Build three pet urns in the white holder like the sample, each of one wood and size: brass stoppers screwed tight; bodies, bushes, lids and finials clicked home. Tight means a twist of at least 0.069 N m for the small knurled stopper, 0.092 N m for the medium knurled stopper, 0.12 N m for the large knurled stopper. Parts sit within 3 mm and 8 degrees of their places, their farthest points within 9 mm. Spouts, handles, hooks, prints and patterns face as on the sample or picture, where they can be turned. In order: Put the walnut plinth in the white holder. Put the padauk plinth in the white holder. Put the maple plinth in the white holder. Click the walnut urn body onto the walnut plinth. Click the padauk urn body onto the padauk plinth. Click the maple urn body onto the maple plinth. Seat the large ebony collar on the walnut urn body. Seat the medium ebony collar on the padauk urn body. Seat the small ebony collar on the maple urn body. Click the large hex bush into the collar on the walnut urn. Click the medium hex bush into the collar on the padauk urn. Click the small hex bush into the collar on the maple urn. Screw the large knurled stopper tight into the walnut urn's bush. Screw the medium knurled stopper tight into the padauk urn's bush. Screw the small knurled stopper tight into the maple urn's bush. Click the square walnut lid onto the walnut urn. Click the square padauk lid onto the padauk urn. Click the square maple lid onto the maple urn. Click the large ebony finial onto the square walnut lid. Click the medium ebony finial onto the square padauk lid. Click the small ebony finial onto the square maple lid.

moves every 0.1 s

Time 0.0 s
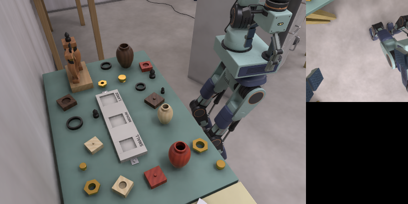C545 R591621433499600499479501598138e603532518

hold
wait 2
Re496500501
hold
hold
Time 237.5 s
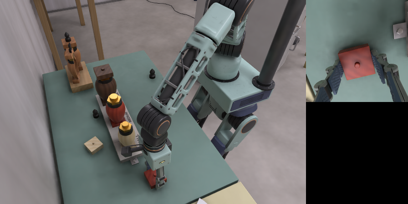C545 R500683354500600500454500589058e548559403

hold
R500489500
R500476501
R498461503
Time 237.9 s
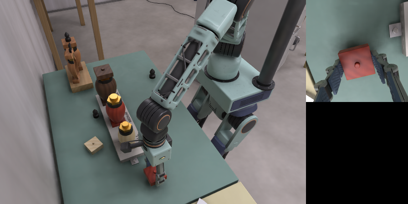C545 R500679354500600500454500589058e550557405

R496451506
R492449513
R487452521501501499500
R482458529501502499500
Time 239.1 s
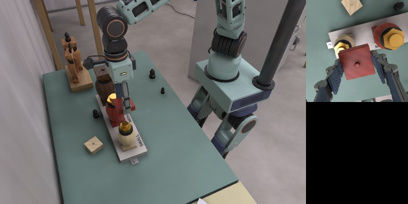C545 R472638399500600500458500591058e548541433

R472487545
R476490539501501500500
R480493533
R487501521
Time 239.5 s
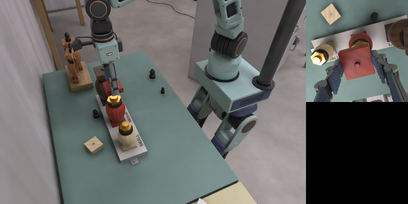C545 R462634415501600500459500591058e544541437

R494508510500500501500
R498508503
hold
hold
hold
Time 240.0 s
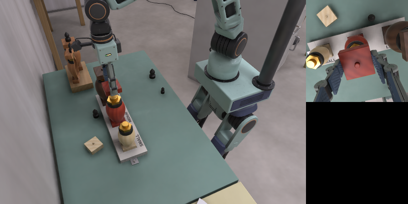C545 R461637417500600500459500591058e543541438

R500508500
R500517500
R500520500
R500517499500501500500e497504493
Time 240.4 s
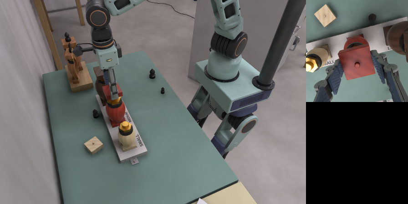C545 R461641417500600500459500591058e541542437

R500514500e497503493
R500511500
R499510500
R500510500
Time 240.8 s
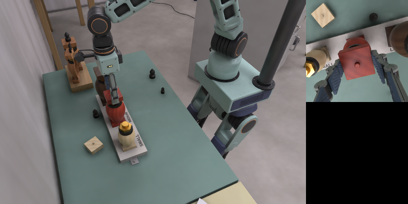C545 R461647417500600500460500592058e540543434

hold
hold
R499504500
R499501501500500500513
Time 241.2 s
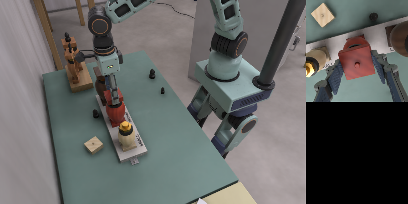C545 R461647417500600500460500592058e540543434

R499500501
hold
hold
hold
hold
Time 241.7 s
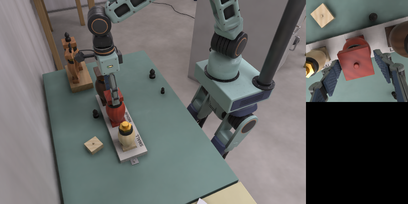C545 R461647417500600500460500592071e540543435

R500489499
R499478498
R494475491500499500500
R488481482500497500500
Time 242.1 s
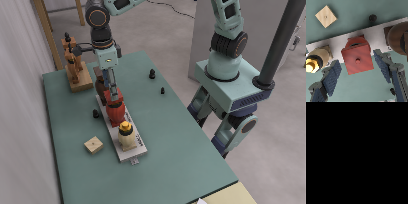C545 R461641416500600500460500592071e541542435

R481496471500494499500
R476511463500490499500
R473523459500488500500
R474530461500487501500
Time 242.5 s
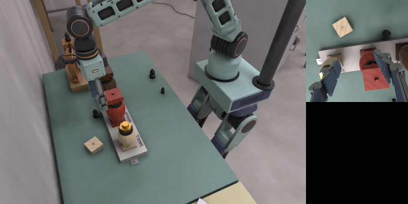C545 R451643400501600501448500585071e531551427

R478538467499487501500
R482544474499487501500
R487548482499488501500
R493546488499491501500
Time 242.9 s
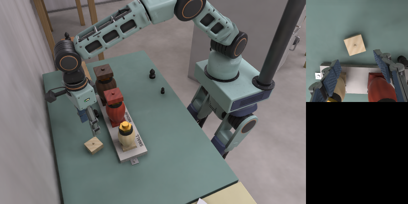C545 R443658389501600501434500575071e520564419

R496536495499495501500e492516491
R499523499
R500510500500499500500
hold
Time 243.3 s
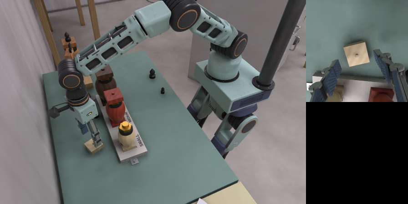C545 R442672387501600501429500570071e518569416

hold
R500501500
R500502500
R500507500499501501500
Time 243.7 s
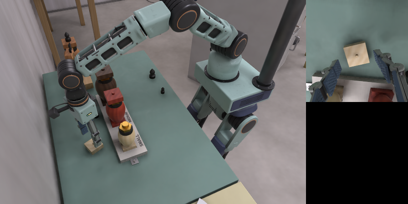C545 R442672387501600501429500570071e517569416

R500514500499502501500
R501520500
R500523500
R500519500
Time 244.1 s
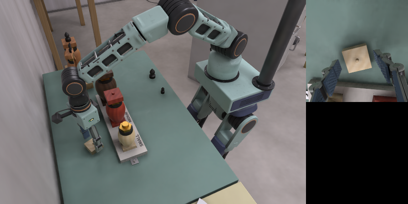C545 R442680387500600500430500571071e516572415

R500512500
R500506500
hold
hold
R500500500500500500470
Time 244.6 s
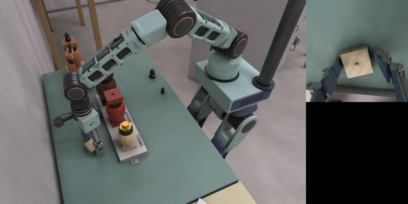C545 R442683387500600500430500571071e515573415

hold
hold
hold
hold
